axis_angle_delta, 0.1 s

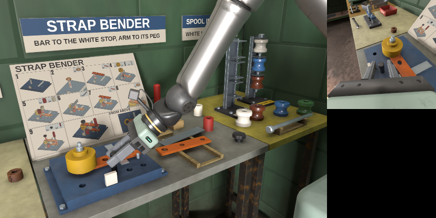R 456 450 78, 27 75 -60, 94 -34 0, 33. Camera -101 646 404, 80 -50 -33, -54 -84 -2

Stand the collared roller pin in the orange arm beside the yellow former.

position: 0.0 0.0 0.1
